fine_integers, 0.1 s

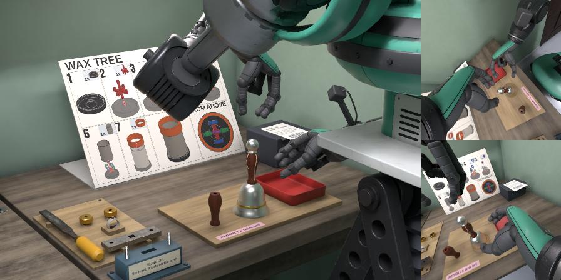R 419 -97 106, 43 66 -62, 84 -55 0, 60, tips 15 10 124, 23 84 125, 6 84 125, -10 40 66, -21 39 60. L 449 -39 224, 0 25 -97, -2 97 25, 31, tips 15 -24 124, 24 -70 125, 6 -70 125, -10 -40 66, -21 -39 60. Base. Camera -596 724 602, 80 -51 -32, -54 -84 0
41939,-9727,10624,-22021,-11914,-10773,5962,1511,957,12428,2348,8393,12538,614,8445,12512,-1006,3968,6586,-2142,3909,5969,44888,-3906,22406,-248,31150,3974,3118,1502,-2379,12419,2360,-6996,12494,585,-7000,12471,-1010,-3999,6602,-2144,-3871,6001,0,0,0

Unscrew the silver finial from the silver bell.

42618,-7738,8591,-22264,-11648,-10871,5996,1527,961,12424,2345,8439,12538,643,8434,12500,-1010,3975,6583,-2113,3943,5957,44963,-4122,20775,24,31130,3971,3139,1536,-2360,12382,2359,-7015,12497,583,-7018,12477,-1013,-4001,6624,-2117,-3872,6019,14,5,-2
